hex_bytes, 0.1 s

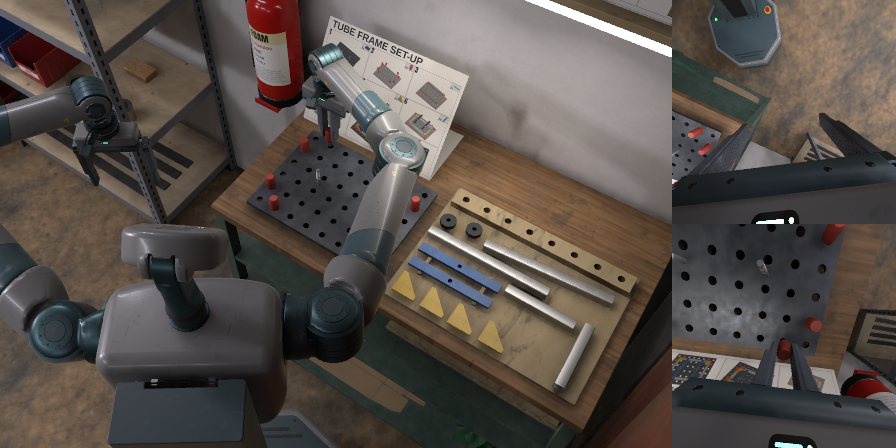R -48 1425 1270, 0 100 0, -82 0 57, 23. L -513 1272 1006, 0 100 0, -100 0 -2, 128. Base. Camera 1510, -2 82 56, 100 2 0

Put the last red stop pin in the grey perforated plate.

8017F7800800800800E55800800800800800800000800800800
